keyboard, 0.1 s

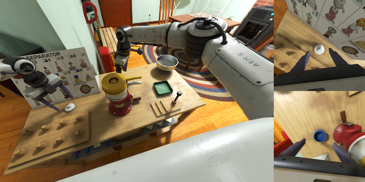R -99 415 459, -17 98 3, -20 0 -98, 124. L -431 464 283, 0 100 0, 44 0 90, 85. Base. Head -15 52. Camera 520, 0 78 62, 100 0 0

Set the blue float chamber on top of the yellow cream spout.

R> f19 x32
